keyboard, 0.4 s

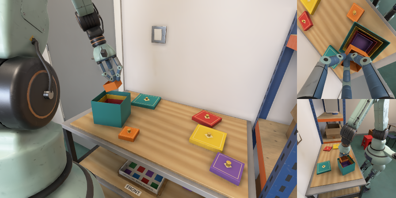R -139 217 663, 38 92 -6, -90 38 21, 0, tips 0 -9 146, 6 4 146, -6 4 146. Base. Camera 417, 1 43 90, 100 -3 0

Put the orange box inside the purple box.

> a2 s19 q1 l1
